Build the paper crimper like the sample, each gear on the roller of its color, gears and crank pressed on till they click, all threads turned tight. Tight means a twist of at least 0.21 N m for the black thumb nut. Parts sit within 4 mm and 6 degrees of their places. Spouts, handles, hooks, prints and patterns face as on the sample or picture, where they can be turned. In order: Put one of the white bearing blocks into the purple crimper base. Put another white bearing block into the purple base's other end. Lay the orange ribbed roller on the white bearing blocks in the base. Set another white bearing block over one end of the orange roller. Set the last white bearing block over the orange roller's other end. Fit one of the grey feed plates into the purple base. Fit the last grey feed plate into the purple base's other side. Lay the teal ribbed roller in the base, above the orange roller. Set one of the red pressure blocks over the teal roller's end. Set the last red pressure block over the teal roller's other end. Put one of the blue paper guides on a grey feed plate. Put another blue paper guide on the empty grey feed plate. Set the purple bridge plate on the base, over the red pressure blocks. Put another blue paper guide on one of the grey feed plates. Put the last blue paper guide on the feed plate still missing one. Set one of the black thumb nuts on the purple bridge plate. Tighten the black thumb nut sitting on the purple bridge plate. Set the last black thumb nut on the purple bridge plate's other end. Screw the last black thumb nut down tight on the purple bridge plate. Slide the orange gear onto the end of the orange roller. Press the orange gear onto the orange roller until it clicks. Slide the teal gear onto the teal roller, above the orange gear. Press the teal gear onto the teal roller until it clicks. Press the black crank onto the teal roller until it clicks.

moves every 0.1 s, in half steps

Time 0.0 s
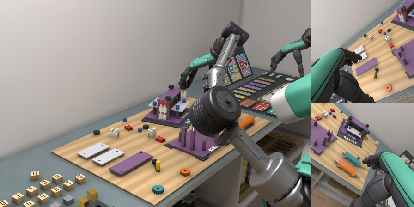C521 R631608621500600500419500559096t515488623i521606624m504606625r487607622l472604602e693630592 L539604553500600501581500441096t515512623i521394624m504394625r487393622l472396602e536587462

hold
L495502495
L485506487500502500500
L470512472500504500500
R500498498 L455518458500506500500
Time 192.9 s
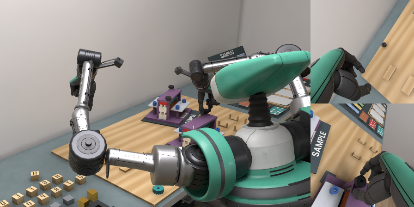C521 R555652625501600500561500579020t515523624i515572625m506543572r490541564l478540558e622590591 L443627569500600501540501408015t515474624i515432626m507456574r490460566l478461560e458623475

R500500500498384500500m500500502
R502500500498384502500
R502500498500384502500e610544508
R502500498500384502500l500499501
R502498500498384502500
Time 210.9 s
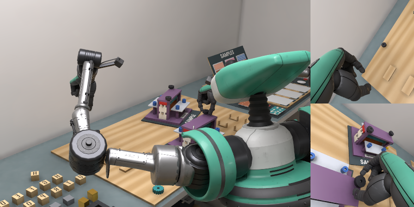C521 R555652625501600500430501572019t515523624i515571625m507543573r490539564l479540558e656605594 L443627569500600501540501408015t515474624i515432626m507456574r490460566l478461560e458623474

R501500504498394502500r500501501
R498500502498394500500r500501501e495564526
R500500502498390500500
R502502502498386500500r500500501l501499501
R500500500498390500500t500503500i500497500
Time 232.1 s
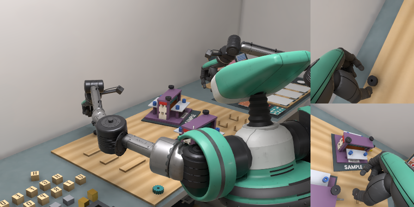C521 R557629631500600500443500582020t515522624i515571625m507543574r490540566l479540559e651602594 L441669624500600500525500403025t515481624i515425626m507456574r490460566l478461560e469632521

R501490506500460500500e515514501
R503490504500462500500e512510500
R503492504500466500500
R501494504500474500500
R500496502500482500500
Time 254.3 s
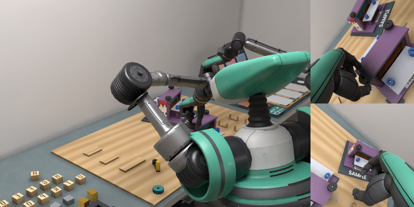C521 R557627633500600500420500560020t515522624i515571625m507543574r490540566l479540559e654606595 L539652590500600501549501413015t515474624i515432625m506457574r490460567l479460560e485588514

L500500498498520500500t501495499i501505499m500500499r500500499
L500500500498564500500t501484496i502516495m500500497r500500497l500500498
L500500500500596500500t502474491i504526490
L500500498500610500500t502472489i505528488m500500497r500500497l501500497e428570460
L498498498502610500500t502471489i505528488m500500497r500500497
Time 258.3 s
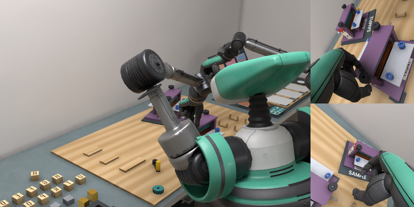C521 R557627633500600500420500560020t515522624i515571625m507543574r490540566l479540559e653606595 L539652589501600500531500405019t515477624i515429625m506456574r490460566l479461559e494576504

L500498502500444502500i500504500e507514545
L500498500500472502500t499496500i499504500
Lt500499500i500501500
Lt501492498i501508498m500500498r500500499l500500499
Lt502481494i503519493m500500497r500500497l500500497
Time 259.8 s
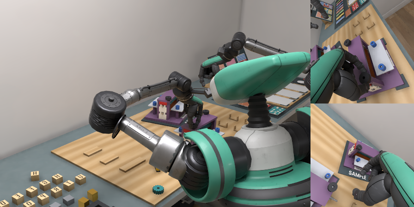C521 R557627633500600500420500560020t515522624i515571625m507543574r490540566l479540559e653606595 L538652590500600500441500419010t513471624i519436625m507456564r491459558l478459552e467611509

L500498500500614500500i500519493r499499499l500499499
L502500500502618500500t505482494i501518493m500499499
L502500498500618500500t503485496i500515495r500499499e538536574
L502498498500618500500t502487496i500513496r500499499
L502498500500618500500t502485496i501515496r500498499e566506580
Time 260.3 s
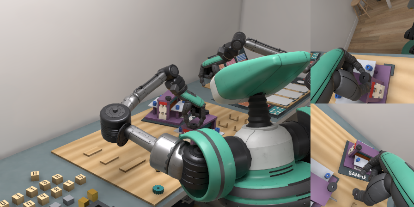C521 R557627633500600500420500560020t515522624i515571625m507543574r490540566l479540559e654605595 L538653590500600500400500507012t517472624i515435625m507455563r490458556l478458551e474624526

L502500500500616500500i503515495e575494578
L500498500500616502500t502482494i503518494
L500498498500610502500t501482494e579474557
L502500498500600502500t501480493i503520493e575436538
L502498500500588502500t500485496i502514496e574396513
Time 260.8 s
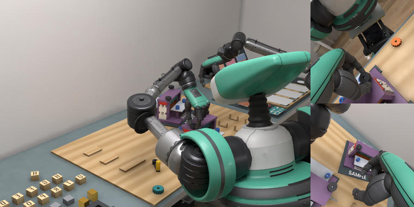C521 R557627633501600500420500560020t515522624i515571625m507543574r490540566l479540559e654605595 L539653590501600500450501587011t517472624i515435625m507455563r490457556l478458551e493619541

L500498500502568502500t500496499i501504499e569396500
L498498500502544502500t500501500i500499500e554422493
L498498498500508502500t499501500i500499500
L498500498500470502500t499502500i500499500
L498500500500430502500t499502500i500498500e445522479
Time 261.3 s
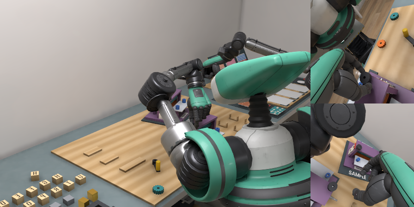C521 R557627633500600500420500560020t515522624i515571625m507543574r490540566l479540559e654606595 L539653590500600500473500596015t517474624i515433625m507455563r490457556l478458551e502604540

L498500500500400500500t500502500e416538470
L498500498500386500500t499502500i500498500m500501503r500501502l500501501e400538451
L498498498500382500500i500498500m500501506r500500504l500500503e403538436
L500498498500382500500t498501500r500501505l500501504e408538429
L500498498502382498500m500500506r500501503l501503504
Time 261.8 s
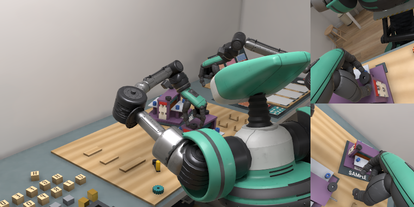C521 R557627633500600500420500560020t515522624i515571625m507543574r490540566l479540559e654606595 L539653590499600500406499534018t516476624i515430625m507456568r490457560l478459554e480613529

L500498500502382500500t499501500m500500502r500503504l501502505
L500496500502382500500m500500502r500501504e456460407
L500498498502382500500m500500502r500501504
L500498498502384500500l500500501e498424421
L502498500502390500500m500500502l500500501
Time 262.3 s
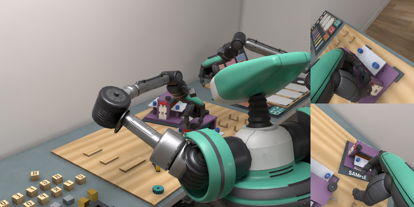C521 R557627633500600500420500560020t515522624i515571625m507543574r490540566l479540559e654606595 L538653590499600500422499437019t515477624i515429625m507456572r490460565l479461559e470603508

L502496500502396500500m499500502r500500501e547398451
L502500500502398500500
L500500500500400502500m500500502e576410484
L500500500500396502500e560448514
L498498500500390502500m500500501e542484546
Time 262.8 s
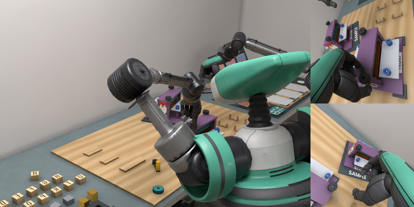C521 R557627633500600500420500560020t515522624i515571625m507543574r490540566l479540559e653606595 L539652589500600499501499400019t515477624i515429625m506457574r490460566l478461560e485582502

L498498500502400502500t500496500i500505500e529506561
L500498500502426502500e516516558
Li500505500e492530542
L502498500500506500500t500497500e464546522
L500500500498548500500t500493499i501508498m500500499r500500499l501500499e438560496
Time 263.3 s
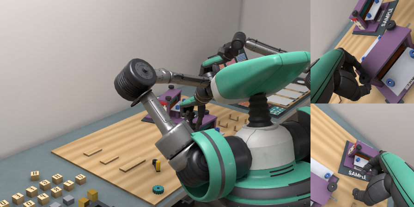C521 R557627633500600500420500560020t515522624i515571625m507543574r490540566l479540559e654605595 L539652590500600501548501412013t516473624i515433626m506457574r490460566l478461560e485587513

L498500500498584500500t501482495i503520494m500500497r500500497l501500497
L498500498500604500500t502472490i505529488e426568460
L500500498502610500500t502472489m500500497r500500497l501500497
L500500498502608498500t502473490i505526489m500500497r500500497l501500498
L500500500500606498500t501477492i504524491m500500497l500500498e459598509
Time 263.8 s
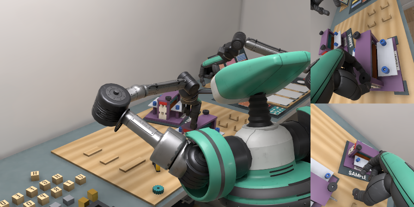C521 R557627633500600500420500560020t515522624i515571625m507543574r490540566l479540559e654605595 L539652590499600500466500406009t516471624i515436625m506456570r490460562l479461556e469605507

L500500500500608498500t501480494i504521493m500500497r500500497l500500498e476602532
L498500500500612498500t500484495i503516495m500500497l500500498
L500498500500614498500t500489497i501512497m500500497r500499497l500499498
L500500500500616498500t499492498i500509497m500500497l500499498
L500500502500618498500t499495499i500508498m500500497e548528582
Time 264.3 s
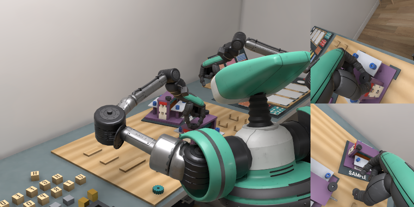C521 R557627633500600500420500560020t515522624i515571625m507543574r490540566l479540559e654605595 L538652589500600500403500475010t516471624i516435625m506456565r490459558l479460553e469624519

L500500502500618500500t499496499i501506498m500499499r499499499l500499499
L502500500500618500500t498494498i501508498r499498500l500499500e573498585
L502500500500618500500t498491498i502512497r500498499l500499500
L502498500500614500500t499485496i502518495e581474565
L502498502498606502500t500478492i504524491m500500499l500500499e580454549
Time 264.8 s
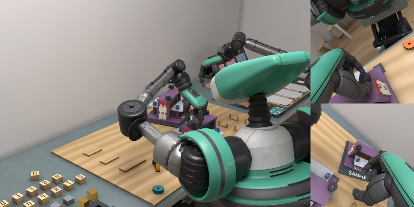C521 R557627633500600500420500560020t515522624i515571625m507543574r490540566l479540559e653606595 L538653589501600501428500569011t516471624i515435625m506456564r490457557l478459552e486624538

L504498501499598504500t500478493e579412527
Re500500500 L502498500500582502500t500489497i502512497e578394510
L500498500500560502500t500501500i500499500m500500501l500500501e567404500
Lt500501500e546438497
L502498500500494502500t500502500i500498500
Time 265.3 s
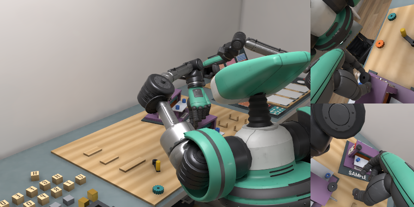C521 R557627633500600500420500560020t515522624i515571625m507543574r490540566l479540559e654605595 L539652590501600501481500598013t518472624i515433625m506456564r490457557l478459552e502604541

L500500500500454500500t499502500i500498500e473502487
L498500500500416500500t499503500i500497500e432530477
L498498498500392500500t499503500i500497500r500500501e408536460
Re500500500 L498498498500384500500t499503500m500501505r500502504l501502503e401544447
L500496498500382500500t499502500m500501507r500501504l500501503e405540436
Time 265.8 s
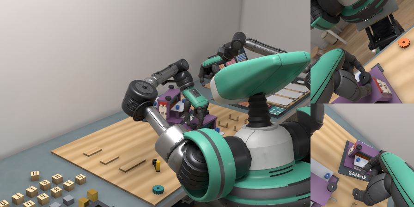C521 R557627633500600500420500560020t515522624i515571625m507543574r490540566l479540559e654605595 L538653590500600501422499563018t517476624i515430625m506456565r490458558l478459553e487609534

L500500498500382498500t499501500i500499500m500501507l501502503e413530426
L500496500500382498500m500500505r500502504l501502503
L500498500500382500500m500500502l501501503
L500496498502384500500m500499502r500502503e465454411
L502498498502384500500r500500502
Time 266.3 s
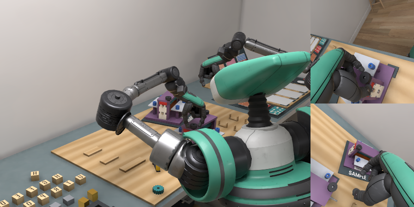C521 R557627633500600500420500560020t515522624i515571625m507543574r490540566l479540559e654606595 L538653590499600500406499466019t516477624i515429625m507457573r490461564l479461558e471609514

L502498498502386500500l500500501e507420427
L502498500502392500500l500500501
L502498500502396500500r500499501l500500501e557396458
L500498500500398500500
L500498498500398502500e573424495
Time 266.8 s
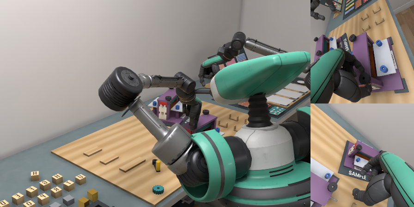C521 R557627633500600500420500560020t515522624i515571625m507543574r490540566l479540559e654605595 L539652590501600500472500404019t516477624i515429625m507456574r491460566l479461559e480586501

L500500500500394502500e553464528
L500500502500390502500t499499500i500502500e538494557
L498498502500410502500t499496500i500505500e526510564
L500498500500438502500e513518554
L500498500500468502500t500496500i500505500
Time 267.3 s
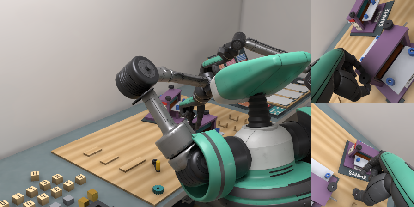C521 R557627633500600500420500560020t515522624i515571625m507543574r490540566l479540559e653605595 L539652590501600500549500413015t515474624i515432625m507456574r491460566l479461559e488584512

Lt500498500
Lt501490498i501511497m500500498r499500498l500499499
Lt502479493i503521492m500500497r500500497l501500497
L500500500500502500500t503474490i504526489m500500497e495508503
L502498498500514500500t503476491i504523491m500500497r500500497l501499497e474526503
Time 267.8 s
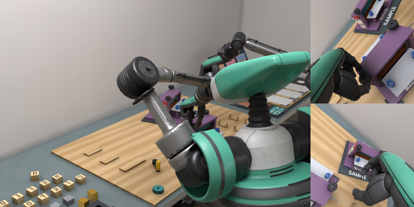C521 R557627633500600500420500560020t515522624i515571625m507543574r490540566l479540559e654605595 L539652590500600501553500415010t514471624i515436625m507456571r491460563l479461557e489584513

L500498498500532500500t504473490i505526489m500500497r500500497l501500497
L500498498500566500500t503474491i505526490m500500497l500500498
L502498498500596500500t502477492i504523491m500500497r500500497l500500498
L502498498500608500500t500481494i503519493m500500497l500500498
L500498500500608500500t500487497i502514496m500500497r500499497l500499498
